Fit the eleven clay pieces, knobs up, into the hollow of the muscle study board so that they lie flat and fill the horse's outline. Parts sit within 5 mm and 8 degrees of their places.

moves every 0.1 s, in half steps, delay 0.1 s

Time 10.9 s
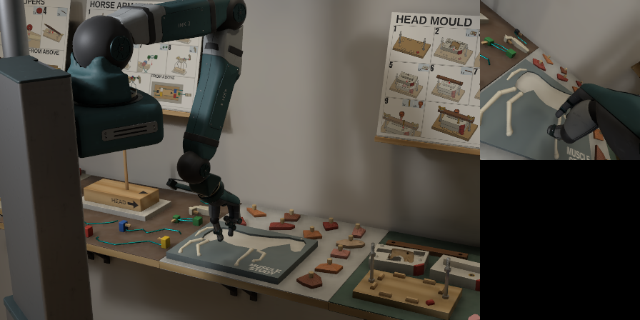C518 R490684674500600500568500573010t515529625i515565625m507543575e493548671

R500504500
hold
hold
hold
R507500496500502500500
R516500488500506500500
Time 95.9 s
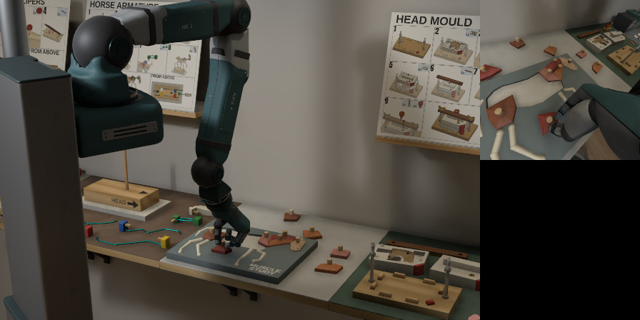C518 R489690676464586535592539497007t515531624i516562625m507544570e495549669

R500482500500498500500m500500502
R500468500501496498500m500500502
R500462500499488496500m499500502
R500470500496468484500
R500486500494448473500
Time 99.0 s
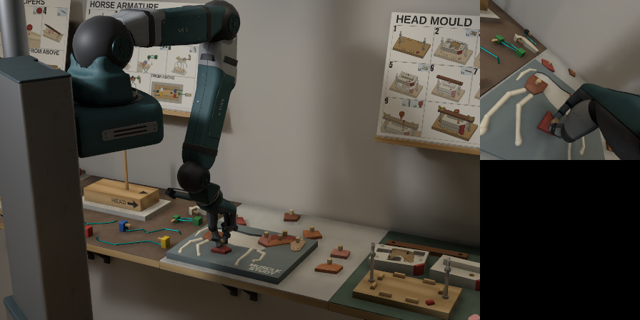C518 R488691680500600500564500577002t515533624i516557625m506544571e489554675

R502482501
R506478502
R513480504498500499500
R540486514497500497500
R566494522494498494500
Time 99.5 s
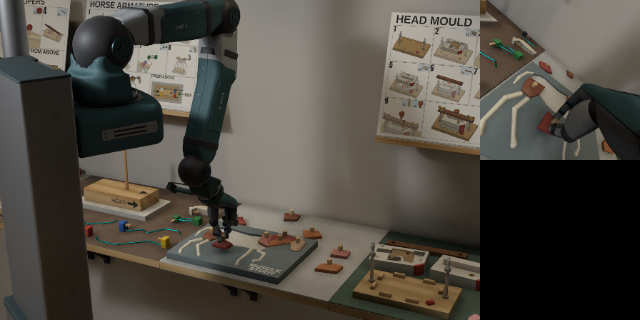C518 R490686681501600499564500577003t515533624i516557625m506544569e490548674

R584498528492496493500
R586500526492496493500
R565500520494496494500
R536502511
R515504505
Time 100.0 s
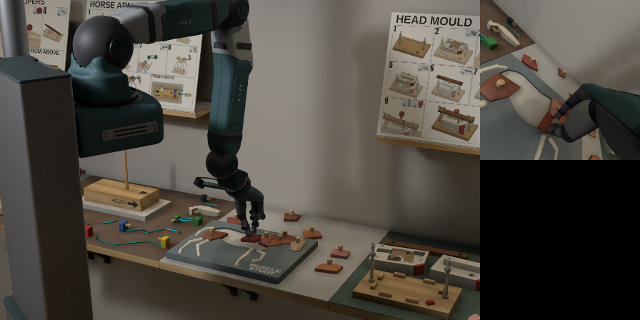C518 R509686687506600493561502579003t515533624i516557625m506544569e495545669

R504506499
R501506498
hold
Rt501503500i500498500
hold
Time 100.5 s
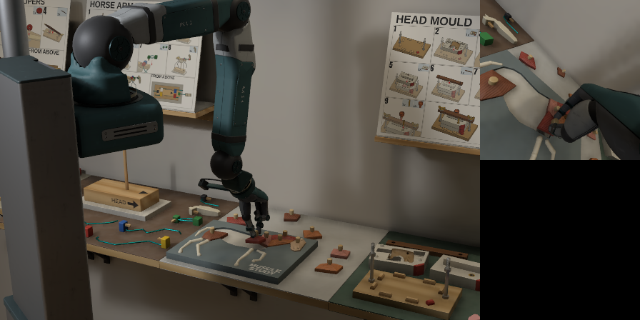C518 R510687687506600493562502579003t515533624i516557625m506544569e495546669

hold
Rt501504499i501496499
R500502500
R502506501502502501500
R504508501504506501500
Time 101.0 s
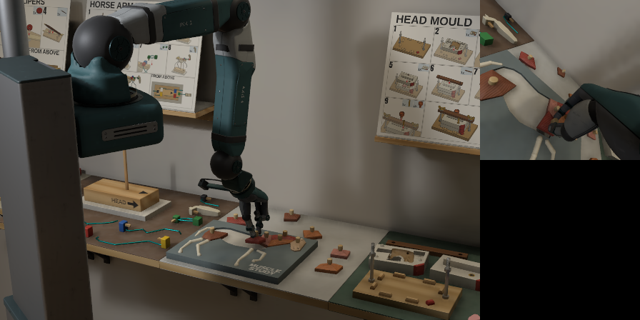C518 R510688687506600493562502579002t516533624i516557626m506544569e495547669

R504510501
R500512500
R500512500
R500510500
R501508498
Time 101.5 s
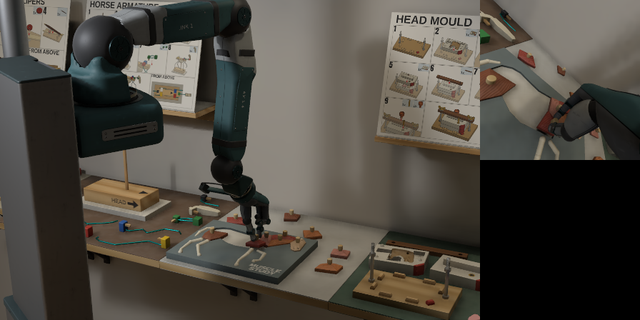C518 R510691687506600494564501577002t516533624i516557626m506544569e496550669

R501506498
R503502497
R503500497
R503500497500502500500
R503500497
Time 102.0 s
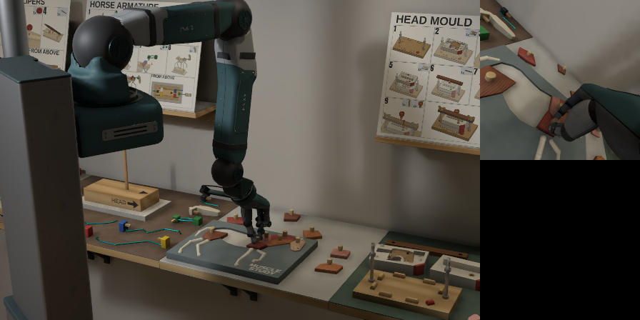C518 R511692687506600494564501577002t516533624i516557626m506544569e496551669

R503502497
R501504496
hold
R502502499
hold
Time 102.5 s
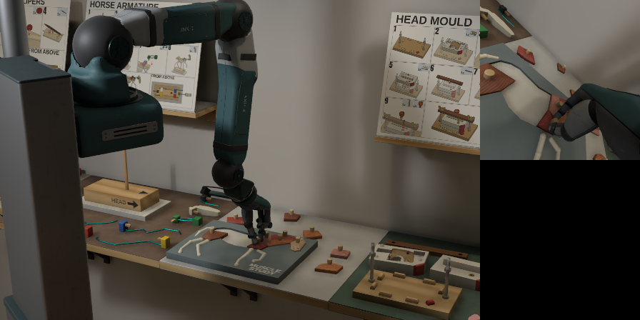C518 R511692686506600494564501577002t516533624i516557625m506544569e496551668

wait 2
Rt500502500i500498500
Rt499500500i500499500
Rt500498500i500502500
Rt500496500i500504500
Rt500494500i499508500m500500501
Rt500497500m500500502
Rm500500502
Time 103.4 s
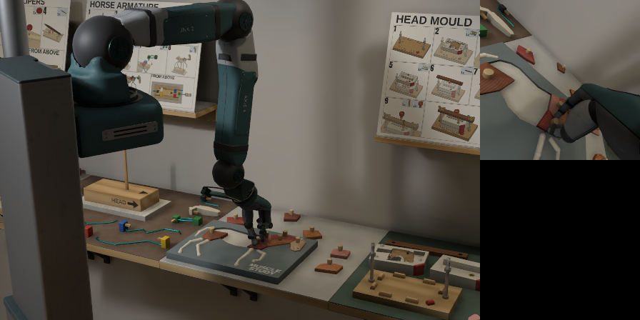C518 R511692686506600494564501576010t516528625i516562626m506544569e497551668

Rt500501500m500500502
Rm500500502
R500498500m500500502
R500492500m500500502
R500484500i500499500m500500502
R503480497500502500500
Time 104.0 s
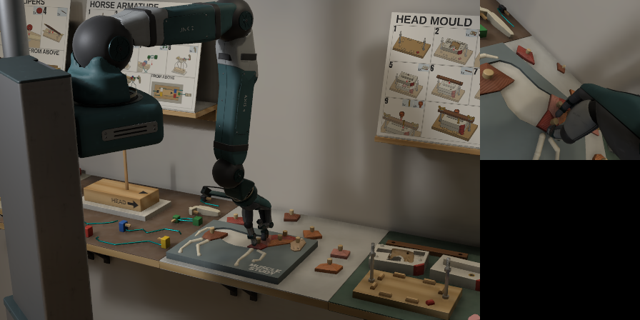C518 R511691686506600494564501577011t516529625i515566626m506544573e497550668

R511478491502506501500
R532482478501514502500
R560490460501522502500
R586498445503530503500
R600500432504536501500
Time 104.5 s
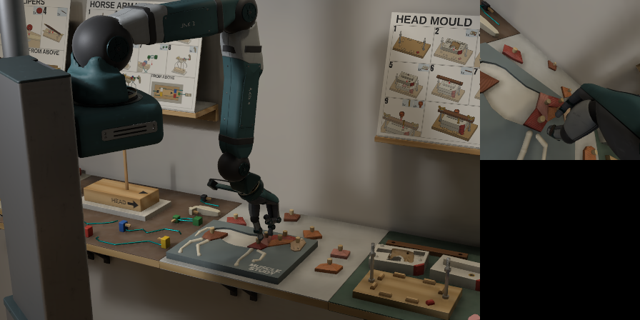C518 R520687680504600495573501568011t516529625i516565626m506544574e503546660

R608500426506536502500
R609498425504536501500
R603498429503534503500
R594500433504530501500
R573502447502522501500
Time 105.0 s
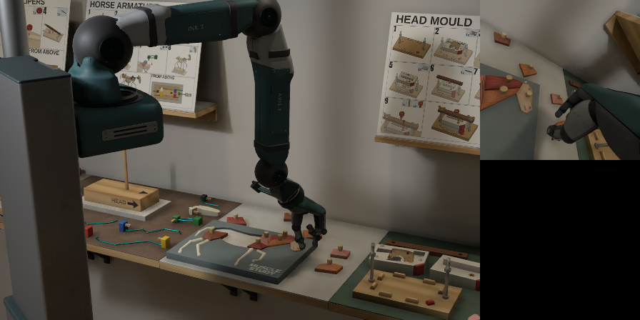C518 R546687664500600499591500542011t516529625i516565626m506544574e513547643

R546502466502514501500
R522502482
R507504492
R501506496
R501506498
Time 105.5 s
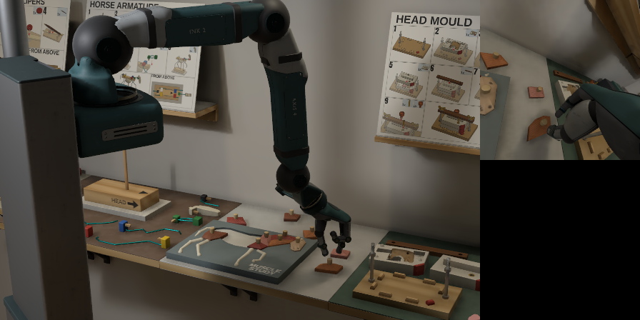C518 R555688657500600500594500534010t516529625i516565626m506544574e515549639

hold
hold
hold
R499504502
R499512504
R497524510500498500500
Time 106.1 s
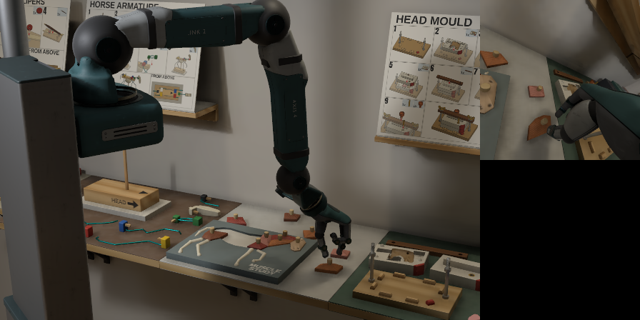C518 R555689658500600500594500534010t516529625i516565626m506544574e515550639

R494530513500496500500t499506500i500493500
R496524511
R496516507t500506500
R499508504t501503499i501495499
Rt500502500i500499500
